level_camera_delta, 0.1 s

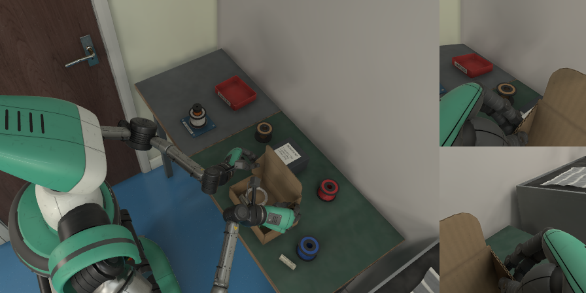R 235 1069 542, 45 66 60, 86 -13 -50, 0, tips 20 40 124, 25 59 127, 5 51 124, -10 43 56, -22 42 51. L 129 1068 706, 75 64 14, 8 12 -99, 0, tips 20 -39 124, 25 -57 127, 7 -50 124, -10 -43 56, -22 -42 51. Base. Camera 1235, 1 81 59, 100 -1 0

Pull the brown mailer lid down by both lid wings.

R491504511502497499500t498516493i497484494m500493497r500500499l501499501 L503502491501503497500t496481493i496516494m499508496r500500499l500500500 B500500500
